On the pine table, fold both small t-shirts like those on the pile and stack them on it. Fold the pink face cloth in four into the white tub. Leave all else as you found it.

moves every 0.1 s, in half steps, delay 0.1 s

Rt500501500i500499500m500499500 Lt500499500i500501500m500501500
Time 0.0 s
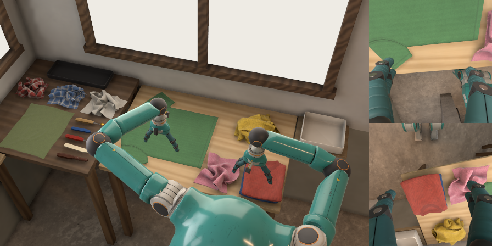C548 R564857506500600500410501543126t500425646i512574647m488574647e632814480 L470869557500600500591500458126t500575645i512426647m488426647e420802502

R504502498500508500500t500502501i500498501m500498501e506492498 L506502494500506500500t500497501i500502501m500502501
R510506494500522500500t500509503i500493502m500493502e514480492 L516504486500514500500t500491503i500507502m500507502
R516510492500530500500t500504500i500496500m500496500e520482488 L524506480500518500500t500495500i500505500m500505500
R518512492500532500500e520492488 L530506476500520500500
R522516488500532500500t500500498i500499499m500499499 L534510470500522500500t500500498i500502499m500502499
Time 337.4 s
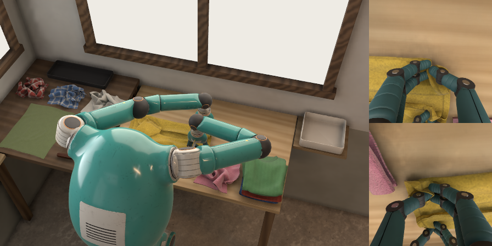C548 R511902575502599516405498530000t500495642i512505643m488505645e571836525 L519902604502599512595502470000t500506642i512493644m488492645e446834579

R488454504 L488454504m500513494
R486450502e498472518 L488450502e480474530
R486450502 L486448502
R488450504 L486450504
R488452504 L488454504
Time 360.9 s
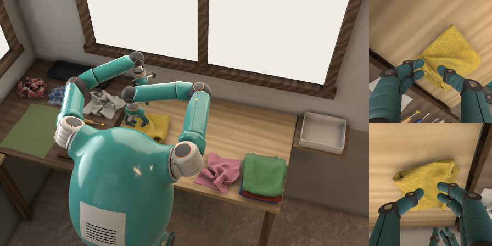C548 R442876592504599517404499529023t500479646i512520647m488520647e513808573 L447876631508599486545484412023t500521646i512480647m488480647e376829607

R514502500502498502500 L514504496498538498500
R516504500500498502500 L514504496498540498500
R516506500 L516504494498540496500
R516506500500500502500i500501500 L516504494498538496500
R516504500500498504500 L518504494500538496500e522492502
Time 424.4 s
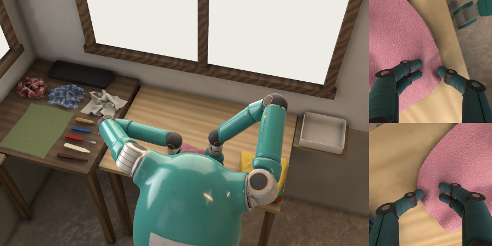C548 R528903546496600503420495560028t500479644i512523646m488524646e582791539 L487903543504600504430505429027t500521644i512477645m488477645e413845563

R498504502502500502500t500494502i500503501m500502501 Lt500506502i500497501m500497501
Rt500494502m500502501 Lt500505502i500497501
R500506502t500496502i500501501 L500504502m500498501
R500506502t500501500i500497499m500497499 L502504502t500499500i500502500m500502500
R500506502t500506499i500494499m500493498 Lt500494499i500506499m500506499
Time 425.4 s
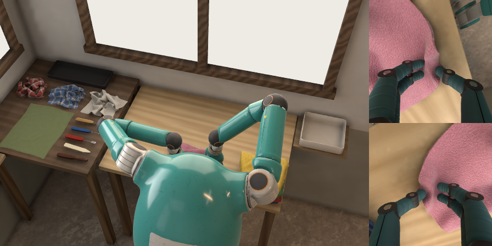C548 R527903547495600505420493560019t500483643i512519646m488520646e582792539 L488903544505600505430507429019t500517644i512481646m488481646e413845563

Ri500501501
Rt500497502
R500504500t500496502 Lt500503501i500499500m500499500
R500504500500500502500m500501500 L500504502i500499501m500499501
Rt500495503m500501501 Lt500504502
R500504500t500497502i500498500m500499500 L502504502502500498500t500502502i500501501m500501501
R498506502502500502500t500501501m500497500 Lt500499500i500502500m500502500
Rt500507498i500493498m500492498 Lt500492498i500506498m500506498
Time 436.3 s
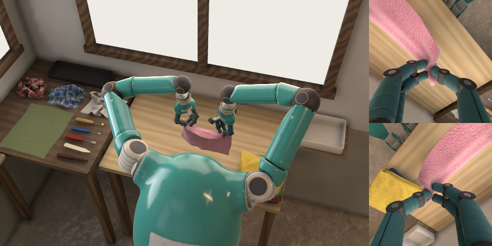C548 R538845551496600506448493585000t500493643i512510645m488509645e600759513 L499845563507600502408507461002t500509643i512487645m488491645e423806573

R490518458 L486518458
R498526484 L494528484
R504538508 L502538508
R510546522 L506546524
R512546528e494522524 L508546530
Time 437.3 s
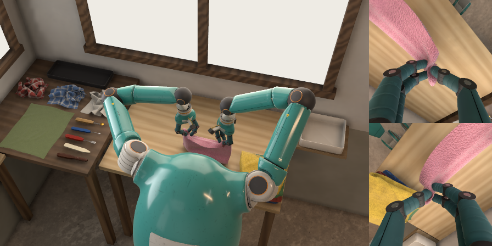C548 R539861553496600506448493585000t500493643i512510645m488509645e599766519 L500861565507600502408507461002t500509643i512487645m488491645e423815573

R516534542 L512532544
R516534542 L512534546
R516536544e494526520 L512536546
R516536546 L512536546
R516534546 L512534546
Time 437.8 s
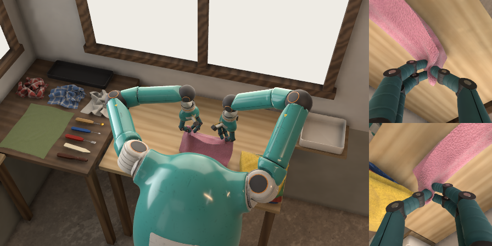C548 R542869564496600505448493585000t500493643i512510645m488509645e598773525 L504869577507600502408507461002t500509643i512487645m488491645e425820574

R516536544 L512536544
R516534544 L512534544
R514536542 L512534542
R514536542 L510534542
R514534540e490528516 L510536542
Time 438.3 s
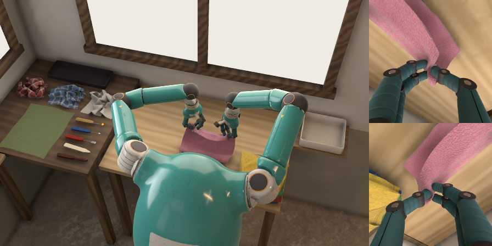C548 R546878576496600505448494585000t500493643i512510645m488509645e597782530 L508877588507600502408507461002t500509643i512487645m488491645e430824575

R514534538 L510534540
R512530534 L508530534
R510524526 L506524528
R506514514 L502516516
hold
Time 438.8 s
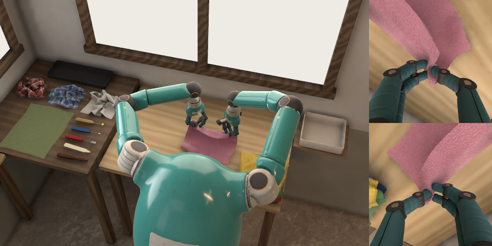C548 R549885585496600505448494585000t500493643i512510645m488509645e595790534 L510885598507600502408507461002t500509643i512487645m488491645e434828576

R502504500
hold
R502504500 L498504502
R504504508 L500504508
R506504516500500500500 L502504516
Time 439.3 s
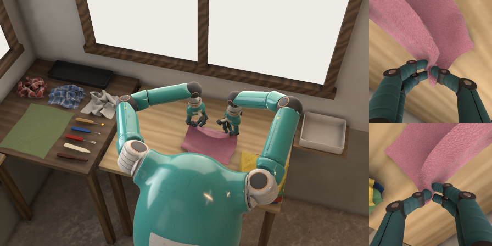C548 R549886586496600506448493585000t500493643i512510645m488509645e595790534 L511886598507600502408507461002t500509643i512487645m488491645e435828576

R510506524 L506506526
R512506530 L508506532
R512506532 L508506534e518494504
R512506532 L508504532
R510504528 L508504528
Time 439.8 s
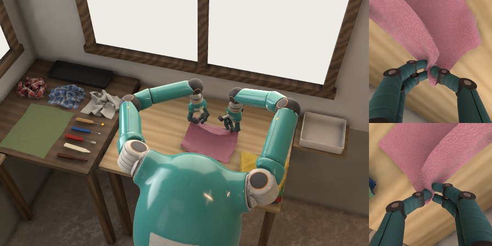C548 R551886593496600506448493585000t500493643i512510645m488509645e594794536 L513886605507600502408507461002t500509643i512487645m488491645e439828577

R508504522 L504506522
R506504512 L500504514
hold
hold
hold
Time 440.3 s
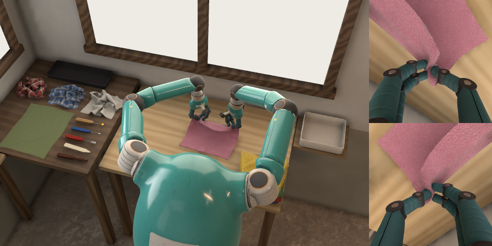C548 R553887597496600506448493585000t500493643i512510645m488509645e592797537 L514887610507600502408507461002t500509643i512487645m488491645e442827577

hold
R490500490500502500500e494488500 L488500492
R478496478500504500500 L478496482500504500500
R470494468500504498500 L472494474500506500500
R468496464500504498500 L472498470
R474504462500504500500 L478506468500504502500
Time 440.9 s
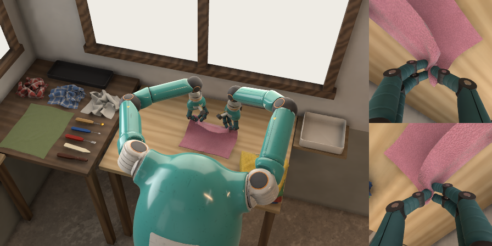C548 R548886592497600506450493586000t500493643i512510645m488509645e591793536 L510886605507600502407507463002t500508643i512488645m488491645e435827576

R480512462500506500500 L484512468500506500500
R484518462 L488518466500506500500
R484522462500504500500e494492500 L488522468500504500500
R486524468e494494500 L488524472
R490524474e494500502 L490526474
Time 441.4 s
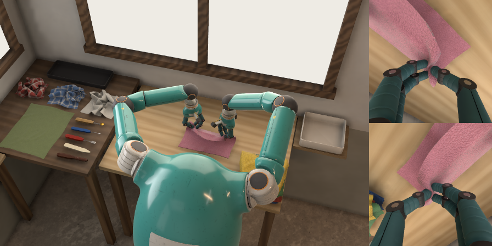C548 R543889583497600506454493588000t500493643i512510645m488509645e591791536 L506889598507600503406507466002t500508643i512488645m488491645e431829575

R492526478 L492526478
R492526480 L492526482
R494524486 L494524488
R496522492 L496522492
R500520496 L498518494
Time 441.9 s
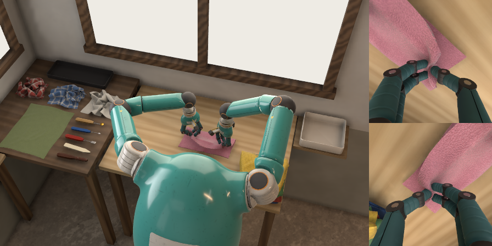C548 R541896577497600506454493588000t500493643i512510645m488509645e589792537 L504896592507600502406507466002t500508643i512488645m488491645e427832573

R500516498 L500516496
L500510498
R500502500
hold
hold
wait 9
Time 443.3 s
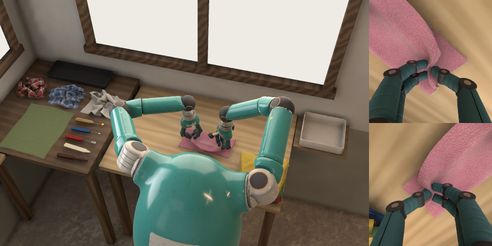C548 R541899577497600506454493588000t500493643i512510645m488509645e589794537 L504899591507600502406507466002t500508643i512488645m488491645e427834572

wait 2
R500506502500496500500 L498504498500498500500
R500510506500494500500 L496510498500494500500
R500512508500492500500 L494512496500492500500
R500510508500492500500 L494510496500492500500
R500506504500494500500 L496506498500494500500
hold
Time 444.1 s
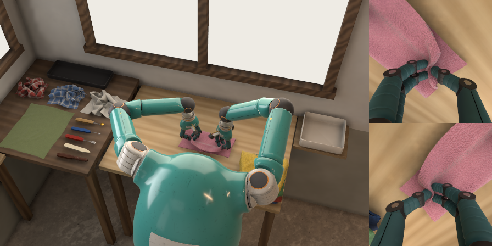C548 R541901578497600506449493586000t500493643i512510645m488509645e589797538 L503901590507600503408507462002t500508643i512488645m488491645e426835572

hold
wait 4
R500502500t500515492i500486494m500487494 L498502498t500485493i500514495m500511495
R500502498t500506497i500493498m500494498 Lt500487494i500513495m500510496
R502502498t500495501i500502500m500503500 L496502498t500492497i500509497m500506498
R504500496t500490502i500506501m500507501 Lt500502500i500501499m500498500
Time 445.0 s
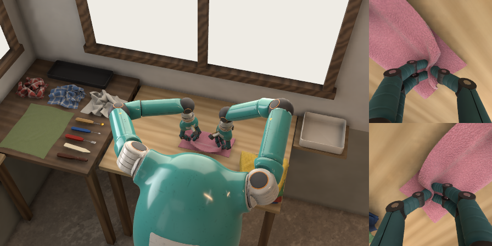C548 R541902578496600506448493585001t500492643i512510646m488509645e589797538 L503902590507600503408507461003t500509643i512487646m488490645e426835572

Rt500486502i500509501m500511501 L494500500t500510502i500495501m500492501
R502500496t500490502m500508501 L494500498500500502500t500510502
R502502494t500492501i500508501m500507501 L494500496t500513502i500491501m500490501
R504502494i500505500m500505500 L496500496t500507501i500494501m500495501
R504500494t500496500i500505500m500505500 L494500498t500506500i500494500m500494500
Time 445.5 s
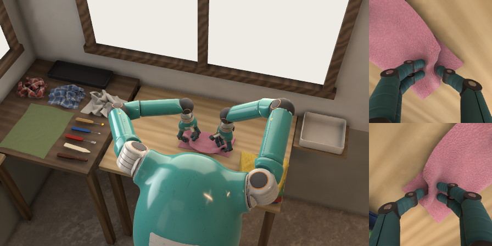C548 R541902577496600506448493585024t500479645i512520647m488519646e589797538 L501902590506600503408506460023t500521645i512481647m488481646e425835571

R504500494t500497500m500504500 L494500498t500503500m500496500
R504500494498500498500t500496500i500504500m500505500 L494500496t500504500i500495500m500494500
R504500494t500496500i500504500e496492500 L494500496t500504500
R504500494t500495500i500505500m500505500 L494500498500500502500t500505500i500495500m500495500
R504500494 L492500498
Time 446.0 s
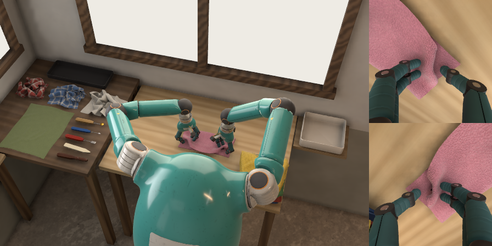C548 R543902575497600505448494585036t500473645i512526647m488526646e590796537 L499902589506600503408506461035t500527645i512474647m488474647e423835571

R504500494t500495500i500505500m500505500 L494500498t500505500i500495500m500495500
L496500498
R502500496t500495500i500505500m500505500 L496500498t500505500i500495500m500495500
R502498496498500500500 Lm500496500
R502490498t500497500m500503500 L498490500
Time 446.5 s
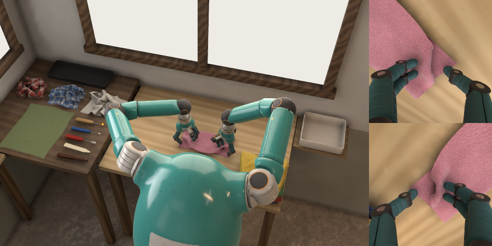C548 R543902574497600505448495585050t500466645i512533647m488533646e591795537 L498902588505600503408506461049t500534645i512467647m488468647e422835570

R500482500 L500480500t500502500i500498500m500498500
R500472500i500501500 L500472500
R500468500 L500468498m500499500e500478506
R500468500 L500470500
R500476500 L500476500
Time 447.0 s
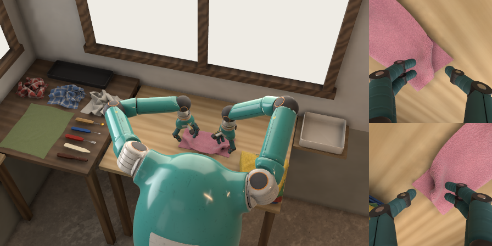C548 R543895574497600504448495585052t500465645i512534647m488534646e592792536 L498895588505600503408506461052t500536645i512466647m488466646e422832571

R500486500 L500486500498500500500
hold
hold
hold
R496492504500492500500t500498500i500502500m500502500 L490486502500500502500
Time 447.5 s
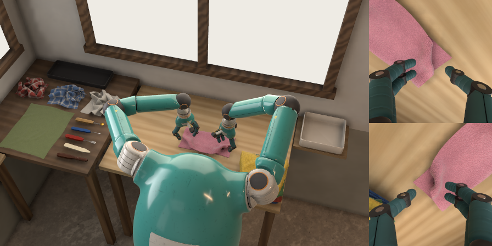C548 R544893574497600504448495585052t500465645i512534647m488534646e593790535 L498893588505600502408505460053t500536645i512466647m488466646e421830572

R492482506500484498500t500497500i500503500m500503500 L478470502498500504500
R490478506498482498500 L466456504498500504500
R486482506498480498500t500497500i500503500m500503500e488492502 L462450504498500504500
R480490510498478500500 L458448506498500506500
R476498516500476500500t500497500i500503500m500503500 L456450506
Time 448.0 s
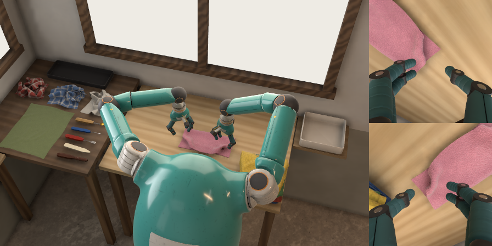C548 R541889575498600503436496576058t500462645i512537647m488537646e591789535 L490883589502600501408502460053t500536645i512466647m488466646e417824571

R472506518500476500500 L452456502502496500500
R470504520500474500500t500497500i500503500m500504500 L446460498506492498500
R466504522500474500500 L440462494506492496500
R466506522500474498500t500497500i500503500m500504500 L436462494508492496500
R466506522500474498500 L436464494508492496500
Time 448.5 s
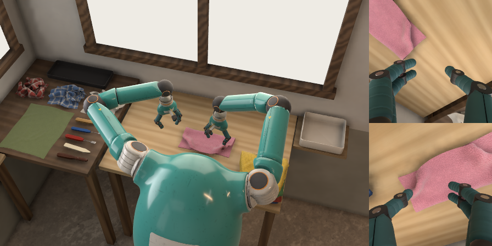C548 R533890581497600502420497559065t500458645i512541647m488541646e586793538 L476871589503600505410505456053t500536645i512466647m488466646e405815564

R466506522500476500500t500497500i500504500m500503500e466518512 L436464492508492494500
R468506520500476500500i500503500e468516510 L440466492506492494500
R472506518500474500500t500496500i500504500m500503500e472518508 L444470492506492496500
R476504516500474500500t500497500 L454476494508492496500
R482502514502476500500 L464480496508492496500
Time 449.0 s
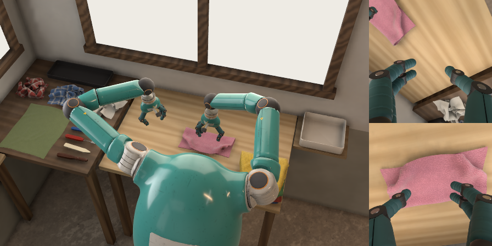C548 R524891587498600501407498536074t500454645i512545647m488545646e576800542 L459862588507599514415513450053t500536645i512466647m488466646e387801546

R490504506500486500500 L480490496
L494496500
R500500502
hold
R500502502
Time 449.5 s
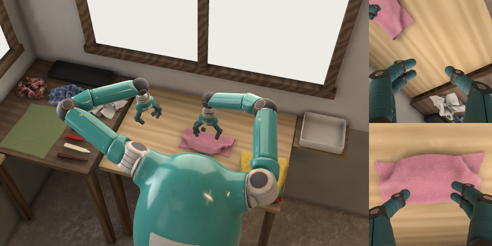C548 R523892587498600500405498530076t500453645i512546647m488546646e574801542 L456860587508599515416515448053t500536645i512466647m488466646e386799543

R500514502
R498530504
R498538504
R500540504
R500532502
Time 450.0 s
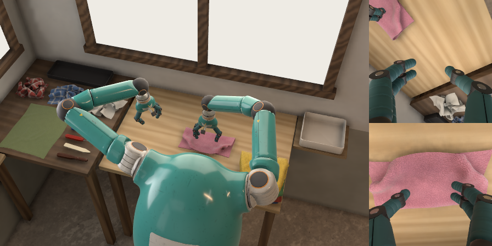C548 R522898588498600500405498531076t500453645i512546647m488546646e573805543 L456860587508599515416515448053t500536645i512466647m488466646e386799543

R500522502
R500512502
R500510500t500501500i500499500m500499500
Rt500505500i500497500m500496500
Rt500509500i500494500m500493500
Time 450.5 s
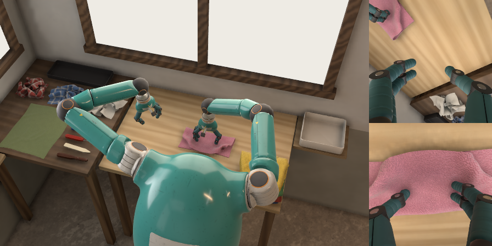C548 R522902589498600501405498531075t500453645i512546647m488545646e572809543 L456860587508599515416515448053t500536645i512466647m488466646e386799543

Rt500515499i500489500m500489500
Rt500519498i500485499m500485499
Ri500487499m500487499
R500504498
Rt500500501i500498500m500498500
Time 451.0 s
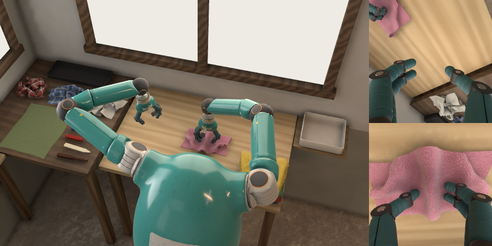C548 R522902589498600501405498531041t500472644i512531646m488530646e572810543 L456860587508599515416515448053t500536645i512466647m488466646e386799543

R500502500500500502500t500494501i500502500m500503500
R500502500t500489502i500507501m500508501
Rt500492501i500504501m500505501
Rt500492501i500505501m500505501
Rt500495501i500501500m500502501
